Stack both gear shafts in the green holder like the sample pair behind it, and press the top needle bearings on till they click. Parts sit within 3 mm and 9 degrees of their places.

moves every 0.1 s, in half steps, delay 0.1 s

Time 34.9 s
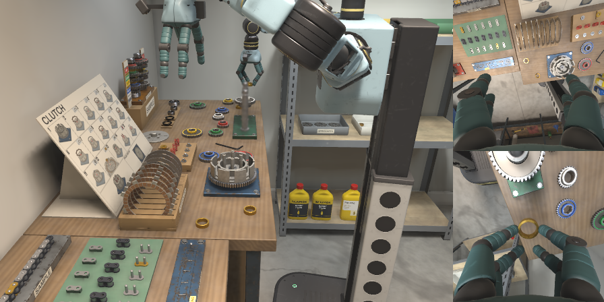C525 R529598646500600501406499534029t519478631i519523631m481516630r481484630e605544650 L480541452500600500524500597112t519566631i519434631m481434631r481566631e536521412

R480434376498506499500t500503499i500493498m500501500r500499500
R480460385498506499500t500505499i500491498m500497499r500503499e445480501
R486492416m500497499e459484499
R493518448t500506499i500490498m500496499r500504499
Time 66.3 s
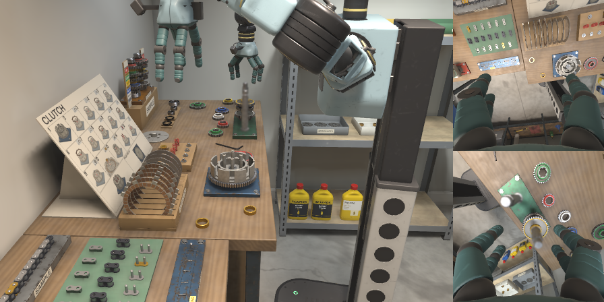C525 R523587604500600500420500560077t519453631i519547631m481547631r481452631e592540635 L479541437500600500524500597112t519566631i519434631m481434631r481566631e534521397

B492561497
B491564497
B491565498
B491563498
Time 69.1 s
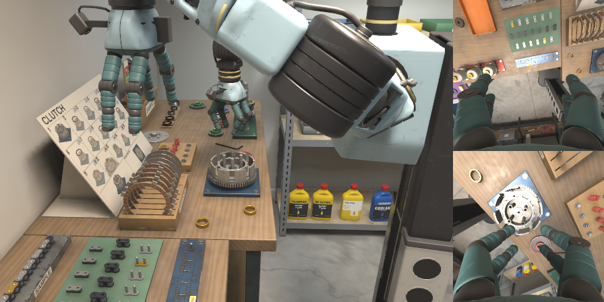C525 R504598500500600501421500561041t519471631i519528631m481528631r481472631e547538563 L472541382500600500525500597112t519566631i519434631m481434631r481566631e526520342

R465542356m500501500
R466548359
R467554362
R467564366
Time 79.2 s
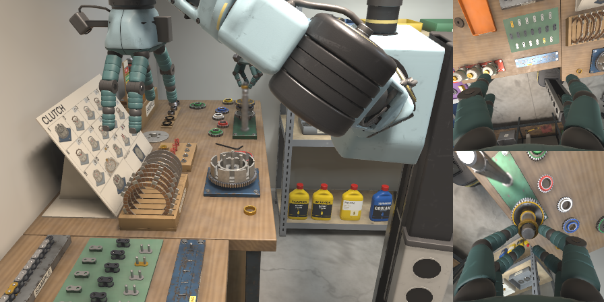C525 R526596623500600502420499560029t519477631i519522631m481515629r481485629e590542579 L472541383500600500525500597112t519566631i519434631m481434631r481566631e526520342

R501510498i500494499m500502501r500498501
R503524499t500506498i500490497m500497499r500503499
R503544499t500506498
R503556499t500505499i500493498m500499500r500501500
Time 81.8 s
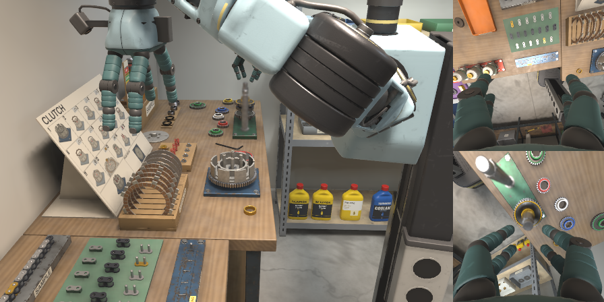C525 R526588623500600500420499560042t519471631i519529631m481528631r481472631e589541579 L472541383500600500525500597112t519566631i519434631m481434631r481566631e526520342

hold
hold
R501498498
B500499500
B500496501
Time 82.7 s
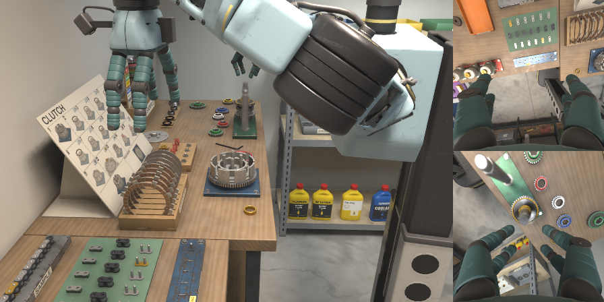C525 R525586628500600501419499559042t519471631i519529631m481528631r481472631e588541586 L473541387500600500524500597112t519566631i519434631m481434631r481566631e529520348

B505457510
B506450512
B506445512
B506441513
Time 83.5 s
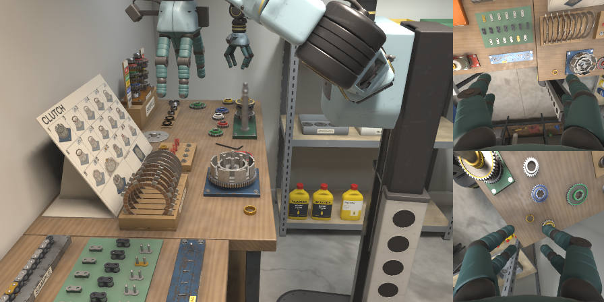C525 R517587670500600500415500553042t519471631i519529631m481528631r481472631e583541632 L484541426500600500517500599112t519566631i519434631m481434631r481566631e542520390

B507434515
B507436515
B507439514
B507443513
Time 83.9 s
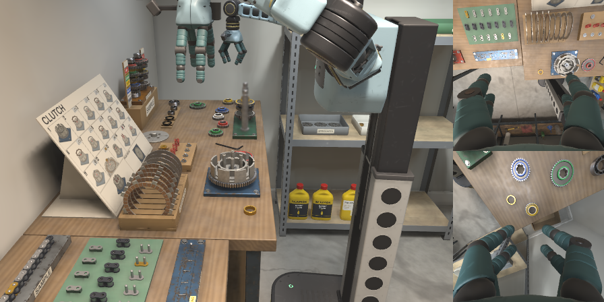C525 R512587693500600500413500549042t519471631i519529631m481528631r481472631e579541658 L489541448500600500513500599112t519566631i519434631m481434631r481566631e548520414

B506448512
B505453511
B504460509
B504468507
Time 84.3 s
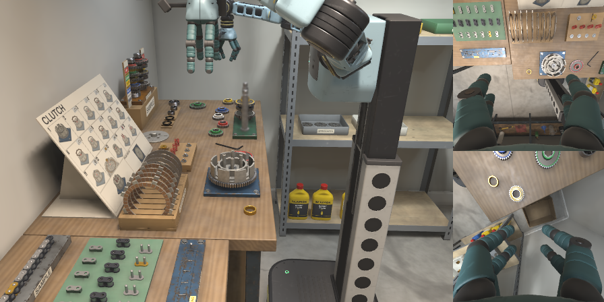C525 R506587710500600500411500546042t519471631i519529631m481528631r481472631e576541677 L491541465500600500509500600112t519566631i519434631m481434631r481566631e552520432

B503476506
R501496494500500500500 B501484504
R501496494 B500492502
hold
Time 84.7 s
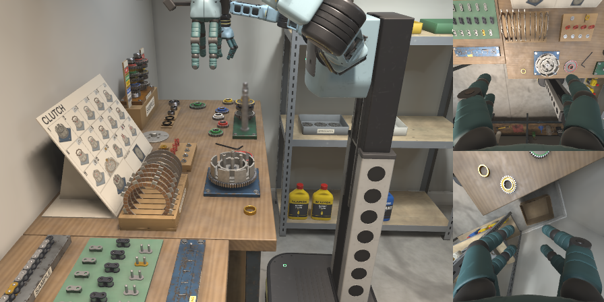C525 R504587716500600500411500545042t519471631i519529631m481528631r481472631e574541684 L492541471500600500508500600112t519566631i519434631m481434631r481566631e554520439

hold
hold
hold
hold
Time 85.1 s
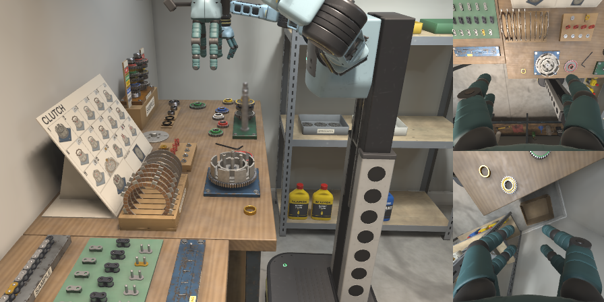C525 R504587716500600500411500545042t519471631i519529631m481528631r481472631e574541684 L492541470500600500508500600112t519566631i519434631m481434631r481566631e553520439

hold
hold
hold
hold
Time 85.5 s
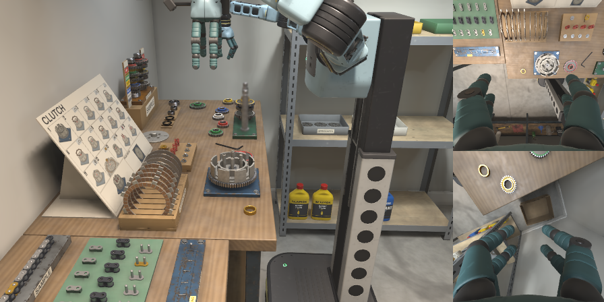C525 R505587716500600500411500545042t519471631i519529631m481528631r481472631e574541684 L492541470500600500508500600112t519566631i519434631m481434631r481566631e553520439

hold
hold
R502484496t500497500i500503500m500504500r500496500
R497474492t500485500i500515500m500516500r500484500
R482480472t500484500i500516500m500517500r500484500
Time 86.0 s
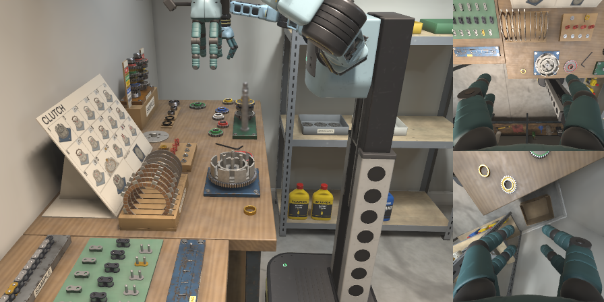C525 R504586716500600500411500545044t519469631i519530631m481530631r481470631e574541684 L492541470500600500508500600112t519566631i519434631m481434631r481566631e553520439

R468502450m500513500
R451534429
R440560415
R434578408
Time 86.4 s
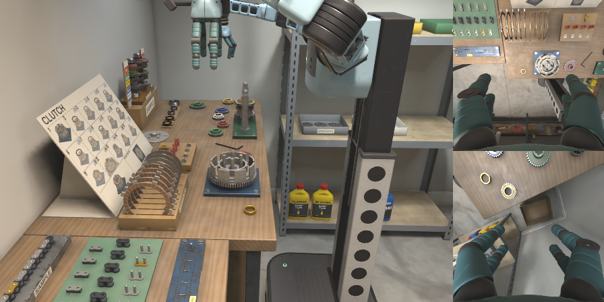C525 R499587709500600500411500545073t519455631i519544631m481545631r481456631e570541683 L492541470500600500508500600112t519566631i519434631m481434631r481566631e553520439

R435586406r500499500
R436590405
R436592405
R434592404499498502500
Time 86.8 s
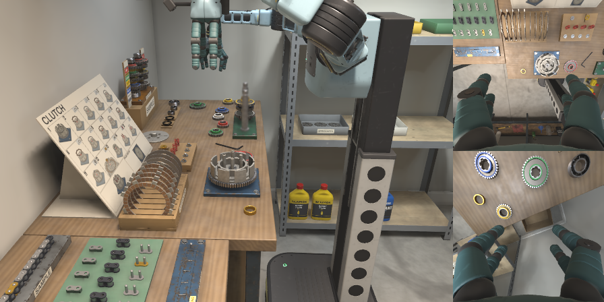C525 R489600695501600500411500545074t519455631i519545631m481545631r481455631e563544681 L492541470500600500508500600112t519566631i519434631m481434631r481566631e554520439

R434592404e429522468
R435594406
R439594413
R455584431
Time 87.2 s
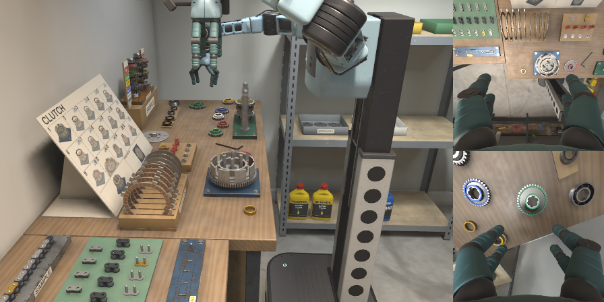C525 R479614681501600500410501545074t519455631i519545631m481545631r481455631e553548675 L492541470500600500508500600112t519566631i519434631m481434631r481566631e554520439

R469570453
R484546473
hold
hold
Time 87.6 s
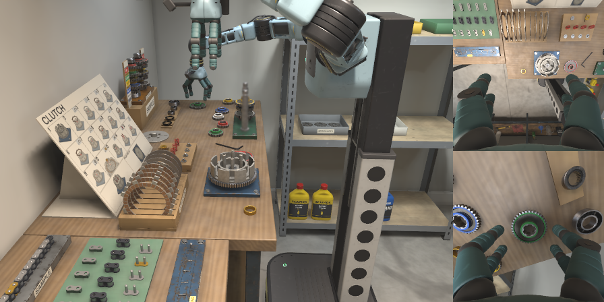C525 R473625673500600500410500545074t519455631i519545631m481545631r481455631e548552672 L492541470500600500508500600112t519566631i519434631m481434631r481566631e554520439

hold
hold
hold
R501516503
R503532503
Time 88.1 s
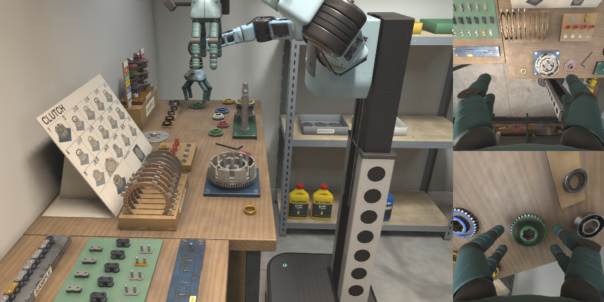C525 R473626673500600500410500545074t519455631i519545631m481545631r481455631e548552671 L492541470500600500508500600112t519566631i519434631m481434631r481566631e554520439

R503546503
R503548503t500505500i500494500m500494500r500506500
R502538501500498500500t500511500i500489500m500488500r500512500
R502522501500496500500t500511500i500489500r500511500
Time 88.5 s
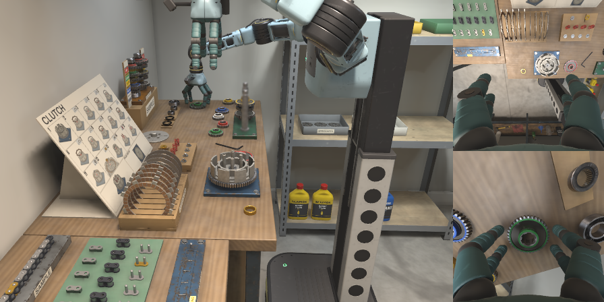C525 R473632673500600500410500545069t519457631i519542631m481543631r481457631e546555670 L492541470500600500508500600112t519566631i519434631m481434631r481566631e554520439

Rt500511499i500481498m500482498r500519498
Rt500528493i500455485m500456485r500544485
Rt500543483i500438465m500438465r500562465
Rt499544482i500437462m500437463r500562463
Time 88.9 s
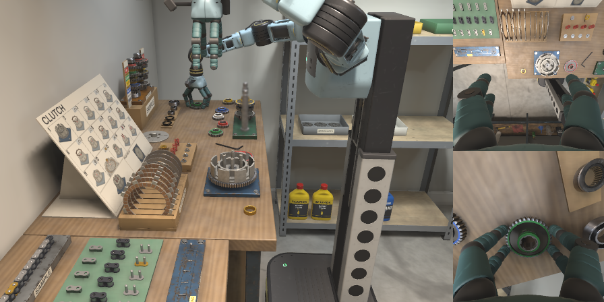C525 R473634673500600500410500543059t520463631i519538631m481538631r481462631e546555669 L493541470500600500508500600112t519566631i519434631m481434631r481566631e553520439

Rt499542483i500438463m500439464r500561464
Rt498539485i500441467m500441468r500558468
Rt499537487i500443471m500443471r500556471
Rt499535488i500444473m500445473r500555473
Rt499535489i500445474m500446475r500554475
Rt498534489i500446475r500553475
R504500502t498533490i500447476m500447476r500552476
R505484498
R512466492500502500500
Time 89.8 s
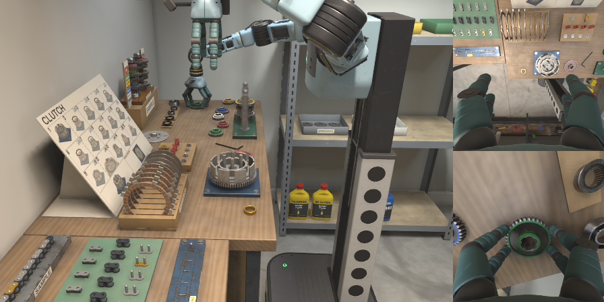C525 R473634673500600500410500543059t520463630i519538631m481538631r481463631e546555670 L492541470500600500508500600112t519566631i519434631m481434631r481566631e553520439

R531442470500508500500i500446475
R554424445500516500500t499534489m501446475
R575412422500522500500e567458546
R587404410500526500500e570460543
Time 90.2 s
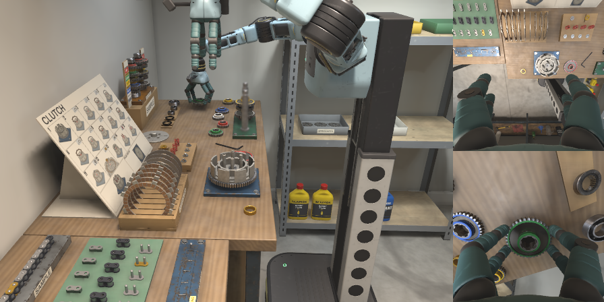C525 R479624667500600501412500548059t520463630i519538631m481538631r481463631e553551675 L492541470500600500508500600112t519566631i519434631m481434631r481566631e554520439

R592402404498528499500e565462536
R593404402498528499500e559468529
R593406402498528499500
R593406402498528499500
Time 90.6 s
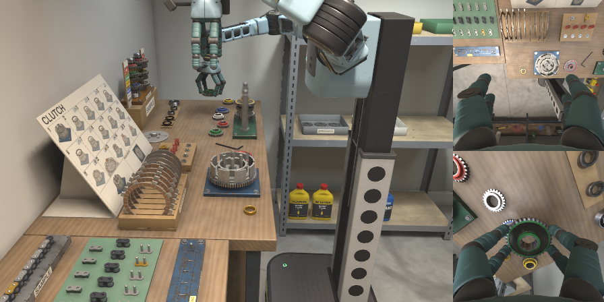C525 R492610653499600500420499560059t520463630i519538631m481538631r481463631e563545681 L492541470500600500508500600112t519566631i519434631m481434631r481566631e554520439

R595404403499528497500
R595404403499528497500
R595406403499528497500
R595412403499530497500i501446475m501447476r501552476
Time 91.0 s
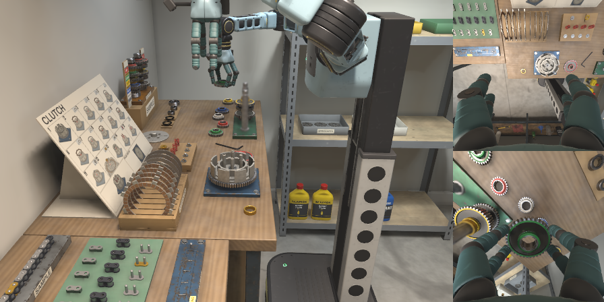C525 R506596638499600500430499571059t520463630i519538631m481538631r481463631e569542682 L492541470500600500508500600112t519566631i519434631m481434631r481566631e553520439

R596432401498530499500
R596456401498530499500
R582488417498524499500t498533490i501446475m501446476r501552476
R561510440499518497500i501446475m501446476r501552476
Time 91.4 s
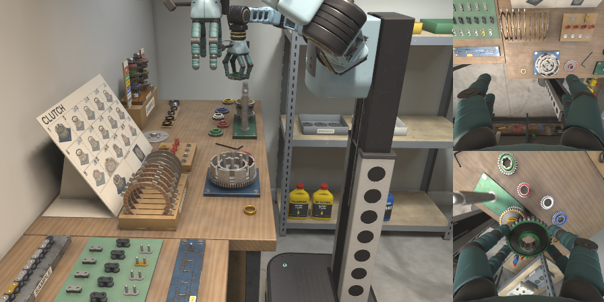C525 R519588623499600500441499581059t520463630i519538631m481538631r481463631e568541682 L492541470500600500508500600112t519566631i519434631m481434631r481566631e553520439

R538516465i501446475m501446476r501552476
Rt499534489i501446474m501446475r501553475
Ri501445474m501446475r501553475
Ri501445474m501446474r501553475
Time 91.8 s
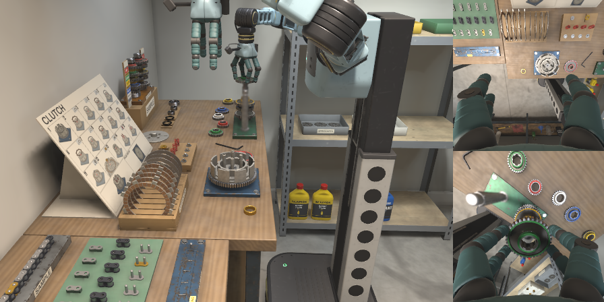C525 R524590619500600500445500584059t520463630i519538631m481538631r481463631e567541682 L492541470500600500508500600112t519566631i519434631m481434631r481566631e553520439

Ri501446474m501446475r501553475
Ri501446474m501446475r501553475
Ri501446475m501446476r501553476
R502502501i502446475m502446476r502553476
R500504500500502500500i502446475m502446476r502553476
R500510500i502446475m502446476r502553476
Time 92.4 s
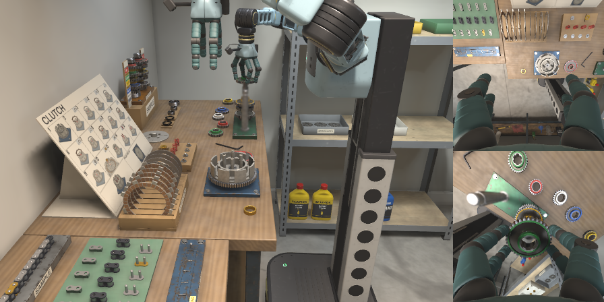C525 R524591619500600500445500584059t520463630i519538631m481538631r481463631e567541682 L492541470500600500508500600112t519566631i519434631m481434631r481566631e553520439

R502514501t499534490i502446475m502446476r502553476
R502518501i502446475m502446476r502553476
R504520502i502446475m502446476r502553476
R502518501i502446475m502446476r502553476
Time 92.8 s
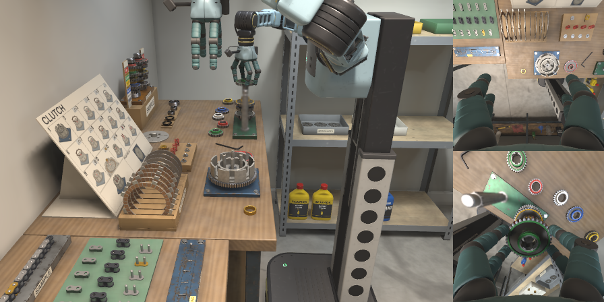C525 R523593619500600500446500584059t520463630i519538631m481538631r481463631e567542682 L492541470500600500508500600112t519566631i519434631m481434631r481566631e553520439

R502514501i502446475m502446476r502553476
R501510498i502446475m502446476r502553476
Ri502446475m502446476r502552476
R503502499i502446475m502446476r502552476
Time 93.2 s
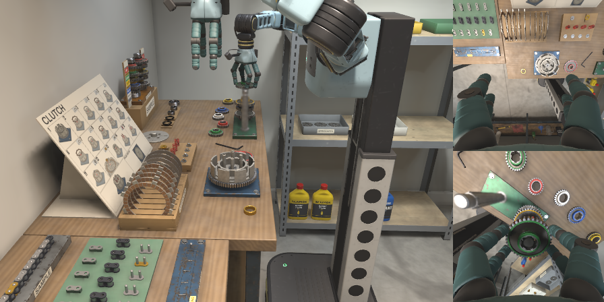C525 R523595619500600500446500584059t520463630i519538631m481538631r481463631e567543682 L492541470500600500508500600112t519566631i519434631m481434631r481566631e553520439

R504500500i502446475m502447476r502552476
Ri502446475m502446476r502552476
R504500502i502446475m502446476r502552476
Ri502446475m502446476r502552476
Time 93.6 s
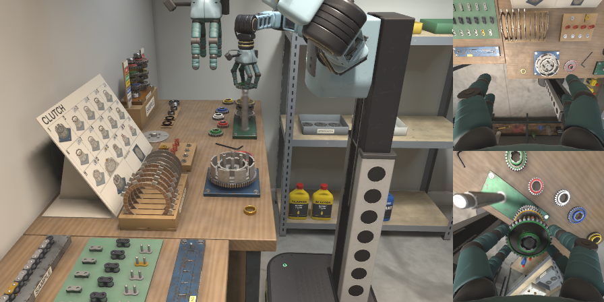C525 R523596619500600500446500584059t520463630i519538631m481538631r481463631e567543682 L492541470500600500508500600112t519566631i519434631m481434631r481566631e553520439

R502502501i502446475m502446476r502552476
Ri502446475m502446476r502552476
Ri502446475m502446476r502552476
Rt498534490i502446475m502446476r502552476
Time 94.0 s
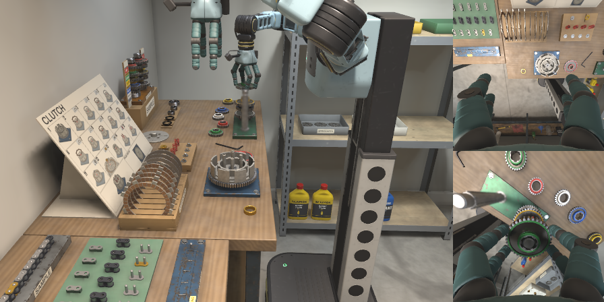C525 R523596619500600500446500584059t520463630i519538631m481538631r481463631e567543682 L492541470500600500508500600112t519566631i519434631m481434631r481566631e554520439

Ri502446475m502446476r502552476
Ri502446475m502446476r503553476
Ri503446474m503446475r503553475
R503500499i503446474m503446475r503553475
R503510499i503446474m503446475r503553475
R503524499i503446474m503446475r503553475e497502501
R502540501i503446474m503446475r503553475e497506501
R502552501i503446474m503446475r503553475e498508499
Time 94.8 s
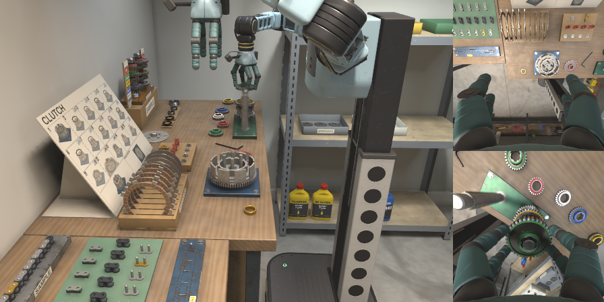C525 R523598619500600500446500584059t519463630i519538631m481538631r481463631e567543682 L492541470500600500508500600112t519566631i519434631m481434631r481566631e554520439

R502550501i503446474m503446475r503553475
R503538499t499526494i502456485m502457485r502543485
Rt499509499i501484498m501484498r501516498
Rt500499500i500501500m500501500r500499500
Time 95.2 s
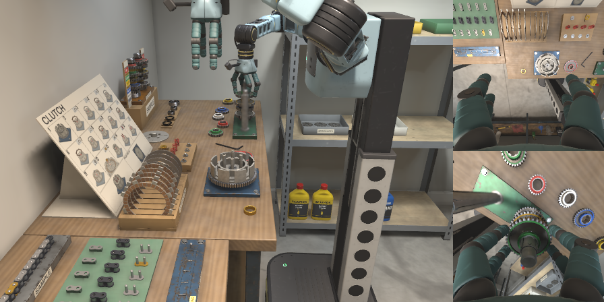C525 R523606619500600500446500584059t519463630i519539631m481539631r481462631e567545682 L492541470500600500508500600112t519566631i519434631m481434631r481566631e553520439

R502502501t500497500i500503500m500503500r500497500
R502502501t500495500i500504500m500504500r500495500
Rt500493500i500506500m500506500r500494500
Rt499494500r500495500
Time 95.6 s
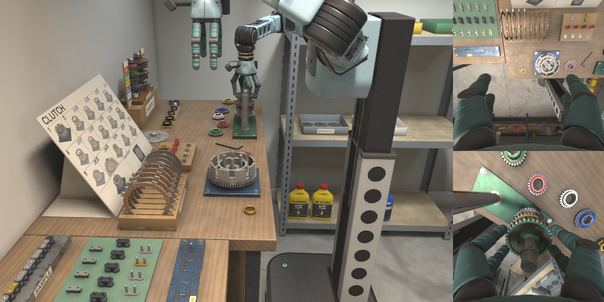C525 R523606619500600500446500584068t519458630i519543631m481543631r481458631e567545682 L492541470500600500508500600112t519566631i519434631m481434631r481566631e553520439

Rt499498500i500502500m500502500r500497500
Rr500499500
Ri500499500m500499500
hold
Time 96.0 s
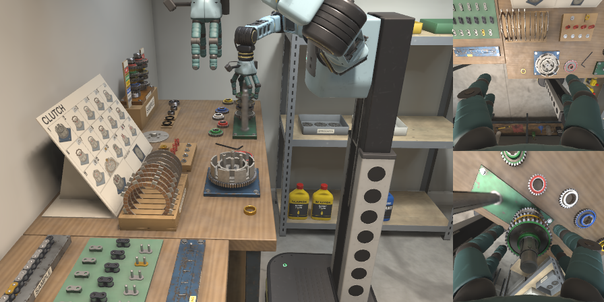C525 R523606619500600500446500584074t519455630i519546631m481546631r481455631e567545682 L492541470500600500508500600112t519566631i519434631m481434631r481566631e553520439

R502496501
R502480501
R502460501t500495500i500505500m500505500r500495500
R502426501
R502404496
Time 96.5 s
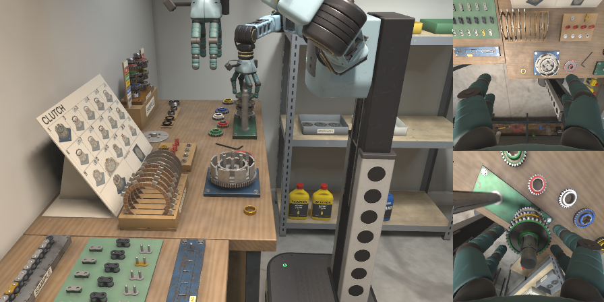C525 R523603619500600500446500584078t519453631i519547631m481547631r481453631e567544682 L492541470500600500508500600112t519566631i519434631m481434631r481566631e553520439

R502408481
R499426458
R496452423r500499500e416472462
R491470390
